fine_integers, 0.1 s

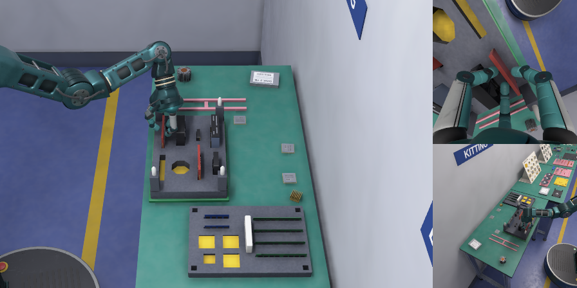R 555 108 83, -10 2 -99, -26 96 4, 28, tips 0 -22 153, 19 11 152, -19 11 153. Base. Camera 358 -1208 1351, 19 68 -71, 97 -25 1
55501,10847,8251,4032,-30172,-455,2779,0,-2243,15305,1898,1096,15203,-1926,1112,15273,0,0,0

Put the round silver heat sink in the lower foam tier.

55505,10853,8808,4032,-30174,-456,2719,0,-2125,15282,1895,1147,15201,-1830,1115,15279,-13,0,0
